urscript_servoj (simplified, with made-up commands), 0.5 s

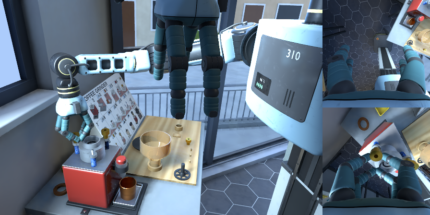R joints 71 24 -63 53 -109 95 -5, 600 -204 222, -6 9 -99, -87 -50 0, 17, tips 18 -16 129, 19 17 130, -19 5 126, -19 -5 126. L joints 142 43 -109 107 -50 97 -30, 383 154 506, 0 0 -100, 0 -100 0, 112, tips 19 66 131, 19 -66 131, -19 -66 131, -19 66 131. Torso joints 784. Base. Camera 460 434 605, -17 -89 -42, -98 17 3
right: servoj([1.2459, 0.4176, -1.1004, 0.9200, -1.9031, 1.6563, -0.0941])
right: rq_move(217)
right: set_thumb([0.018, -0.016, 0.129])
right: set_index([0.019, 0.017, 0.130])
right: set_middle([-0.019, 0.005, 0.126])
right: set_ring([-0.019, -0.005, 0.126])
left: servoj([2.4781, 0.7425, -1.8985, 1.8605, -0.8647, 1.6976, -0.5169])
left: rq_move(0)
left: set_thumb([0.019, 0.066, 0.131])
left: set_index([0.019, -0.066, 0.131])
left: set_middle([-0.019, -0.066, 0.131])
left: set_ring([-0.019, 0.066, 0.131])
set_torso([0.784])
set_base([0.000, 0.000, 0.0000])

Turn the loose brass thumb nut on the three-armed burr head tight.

right: servoj([1.1828, 0.4296, -0.9857, 0.9909, -2.0584, 1.6003, 1.2337])
right: rq_move(250)
right: set_thumb([0.018, 0.007, 0.117])
right: set_index([0.019, -0.020, 0.106])
right: set_middle([-0.019, -0.018, 0.110])
right: set_ring([-0.019, 0.018, 0.110])
left: servoj([2.4833, 0.7437, -1.8957, 1.8674, -0.8612, 1.6982, -0.5103])
set_base([0.000, 0.000, -0.0006])
